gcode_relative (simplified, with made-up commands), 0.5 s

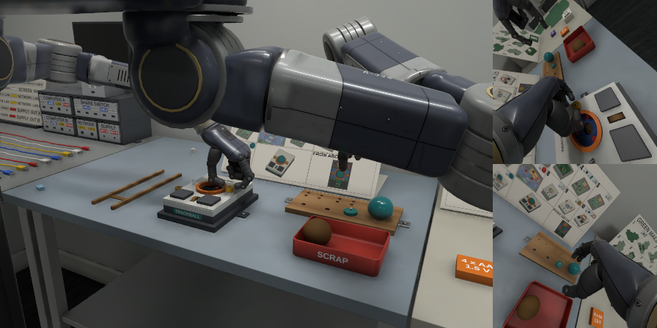R 458 -294 153, 0 0 -100, 100 0 0, 63, tips 15 8 124, 24 85 125, 7 86 126, -10 40 66, -21 40 59. L 428 -50 52, 0 1 -100, -11 99 1, 11, tips 17 -28 106, 18 -65 108, 7 -44 74, -10 -40 65, -21 -39 59. Base. Camera -270 -466 382, 83 45 -32, 48 -88 0

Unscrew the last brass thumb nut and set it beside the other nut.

T2 G91 G1 X-2.0 Y-2.7 Z-0.6 A-0.1 B0.0 C-52.1 S11.3
T2 M100 (ring) 0.0 0.0 0.9
